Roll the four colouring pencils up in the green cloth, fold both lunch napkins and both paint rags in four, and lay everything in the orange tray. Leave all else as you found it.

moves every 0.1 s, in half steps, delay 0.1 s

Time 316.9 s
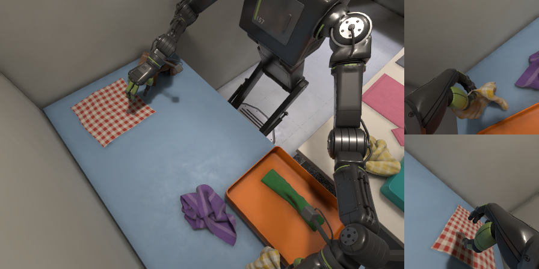C562 R449684390471593475436462433046t515516624i524578625m506578625r490540566l479539560e494660493 L563663237495600495576507565000t516456621i523442624m506442623r490457556l478458551e614637319

hold
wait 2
L502504506
L506512511
L513520515498498501500
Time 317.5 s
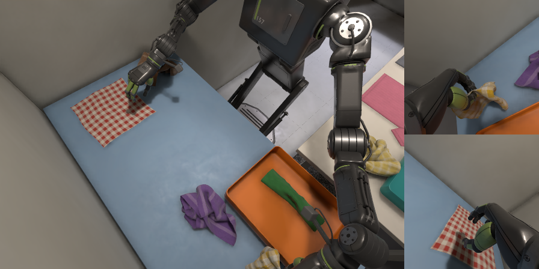C562 R449684390471593475436462433046t515516624i524578625m506578625r490540566l479539560e494660493 L564665237495600495576507565000t516456621i523442624m506442623r490457556l478458551e614638319

L518522519
L522520523497500503500
L526516525
L527512527500500503500
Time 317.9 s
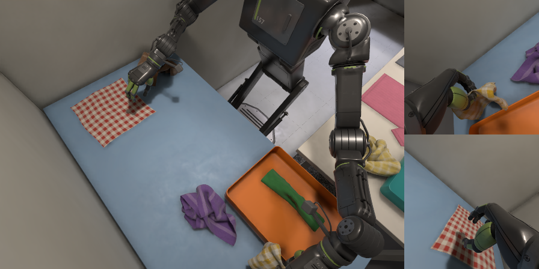C562 R449684390471593475436462433046t515516624i524578625m506578625r490540566l479539560e494660493 L568670241493600494575509565000t516456621i523442624m506442623r490457556l478458551e620644323

L527508527500500503500
L528508528497500503500
L530508527497500503500
L530508527
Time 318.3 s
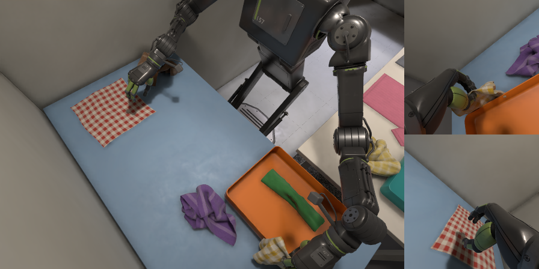C562 R449684390471593475436462433046t515516624i524578625m506578625r490540566l479539560e494660493 L574672246491599492575512565000t516456621i523442624m506442623r490457556l478458551e628649328

L527508527500500503500
L527512527
L527514527497500503500
L526516525495500504500
